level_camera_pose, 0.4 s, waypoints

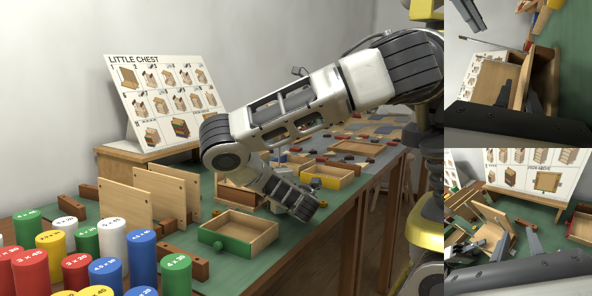R 166 178 1129, -82 58 -4, -5 0 100, 34. L 115 320 971, -32 0 95, 0 100 0, 27. Base. Camera 383, 0 23 97, 100 0 0
R542545532418558496495500600034 L529580493468500595500600500027 B500500500

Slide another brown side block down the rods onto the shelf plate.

R542545533419558496497502600034 L529580492469500595500600500044
